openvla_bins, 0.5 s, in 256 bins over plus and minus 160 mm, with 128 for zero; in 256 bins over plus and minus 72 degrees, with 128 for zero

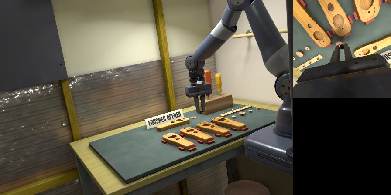R 253 57 1240, 15 97 20, -96 19 -18, 15. Base. Camera 437, -15 -97 -20

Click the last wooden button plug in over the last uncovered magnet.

198 122 80 128 128 128 23 128 128 128
